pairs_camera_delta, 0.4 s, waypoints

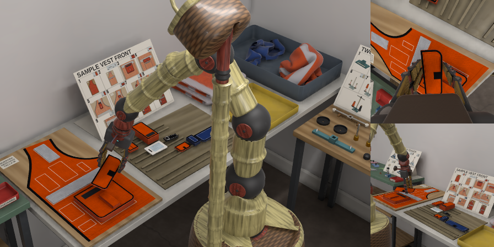R -266 145 2095, -27 69 67, 91 40 -5, 59. Base. Camera 1450, 1 -81 -58

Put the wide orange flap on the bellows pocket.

position x=-28 y=+30 z=-10 rotation rx=-11.0 ry=+25.0 rz=+3.9 grip=-10 | base forward=+0 left=+0 turn_left=+0.0
